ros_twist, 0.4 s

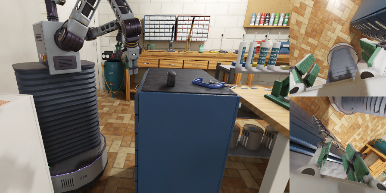R 268 -513 939, 29 40 -87, 25 84 47, 40. L 505 -53 986, 0 0 -100, 0 -100 0, 112. Camera -257 -1249 1091, 61 72 -33, 77 -64 2

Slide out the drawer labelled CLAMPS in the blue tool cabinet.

right_twist: {linear: {x: -0.109, y: 0.055, z: -0.129}, angular: {x: 0.48, y: -0.15, z: -0.50}}
right_gripper: {position: 0.040}
left_twist: {linear: {x: -0.001, y: -0.001, z: 0.000}, angular: {x: 0.00, y: 0.00, z: 0.00}}
left_gripper: {position: 0.112}
